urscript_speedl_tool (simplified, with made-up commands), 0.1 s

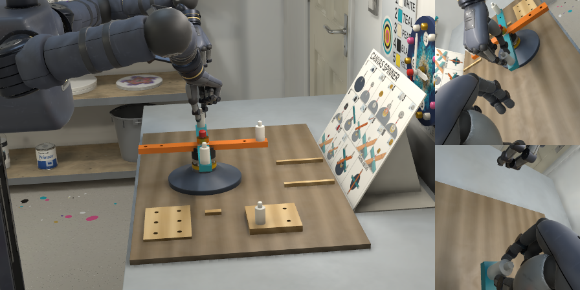R -68 584 1770, 1 100 -1, 44 0 90, 7, tips 15 31 124, 16 62 126, 7 45 63, -10 43 56, -22 42 51. L -95 530 1957, 0 100 0, -25 -1 97, 44, tips 15 -17 125, 23 -76 125, 6 -76 125, -10 -40 66, -22 -39 60. Base. Camera 1569, -2 35 94, 100 4 0

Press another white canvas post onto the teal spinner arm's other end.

right: speedl(in_tool([-0.002, -0.008, -0.002, -0.07, 0.06, 0.03]), a=5)
right: rq_move(255)
right: set_thumb([-0.017, -0.096, 0.032])
right: set_index([-0.024, 0.105, 0.041])
right: set_middle([0.000, 0.000, 0.000])
right: set_ring([0.000, 0.000, 0.000])
right: set_little([0.000, 0.000, 0.000])
left: speedl(in_tool([0.000, 0.000, 0.000, 0.00, 0.00, 0.00]), a=5)
left: rq_move(135)
left: set_thumb([0.000, 0.000, 0.000])
left: set_index([0.000, 0.000, 0.000])
left: set_middle([0.000, 0.000, 0.000])
left: set_ring([0.000, 0.000, 0.000])
left: set_little([0.000, 0.000, 0.000])
set_base([0.000, 0.000, 0.00])
